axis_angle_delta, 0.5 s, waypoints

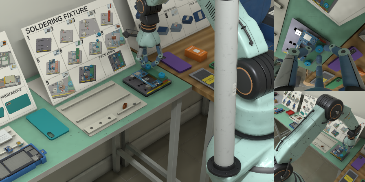R 527 -106 860, -1 1 -100, 7 -100 -1, 28, tips 0 -22 146, 19 11 147, -19 11 147. Base. Camera -574 972 1841, 59 -55 -59, -68 -74 1

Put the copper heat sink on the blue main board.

position: 0.0 0.0 0.4; gripper: 2.8; thumb: 0.0 0.0 0.0; index: 0.0 0.0 0.0; middle: 0.0 0.0 0.0
